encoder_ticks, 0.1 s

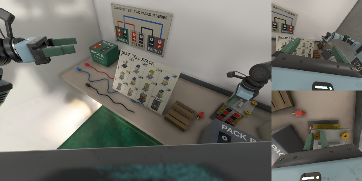R joints 91 74 -98 88 88 -74 147, 424 -517 145, 1 0 -100, 74 -67 1, 22. L joints 44 46 -10 113 -66 58 -23, 455 193 455, 32 -95 -7, -92 -33 23, 110. Torso joints 513. Base. Camera 96 -2 635, 66 -2 -75, -4 -100 0
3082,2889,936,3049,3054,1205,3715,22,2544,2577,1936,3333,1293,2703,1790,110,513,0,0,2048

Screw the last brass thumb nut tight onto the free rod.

3070,2887,942,3048,3049,1211,3859,14,2547,2576,1935,3332,1292,2703,1791,110,512,0,0,2048
